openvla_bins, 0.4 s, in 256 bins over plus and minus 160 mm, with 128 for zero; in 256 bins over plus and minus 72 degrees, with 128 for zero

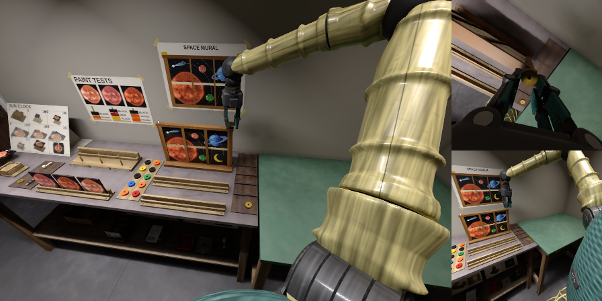R 27 -126 803, -1 80 60, 99 -6 10, 28. Base. Head -38 37. Camera 661, 0 -80 -60

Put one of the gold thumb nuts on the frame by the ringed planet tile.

128 130 129 128 129 127 1 128 128 128 128 128
